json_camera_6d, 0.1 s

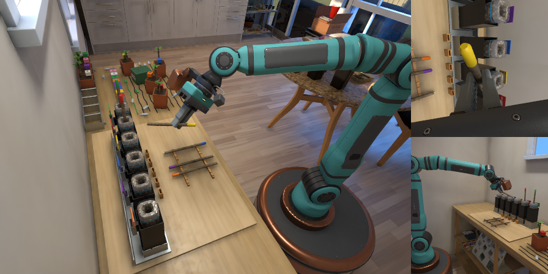R -85 -40 710, -62 77 14, -48 -23 -85, 10. Camera 1490, 8 -74 -67
{"arm": {"position": [-0.085, -0.040, 0.710], "rotation": [0.624, 0.590, -0.513, -0.482, -0.226, -0.847], "gripper": 0.010}}

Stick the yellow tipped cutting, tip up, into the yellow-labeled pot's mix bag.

{"arm": {"position": [-0.121, -0.068, 0.683], "rotation": [0.359, 0.428, -0.829, -0.652, -0.520, -0.551], "gripper": 0.009}}
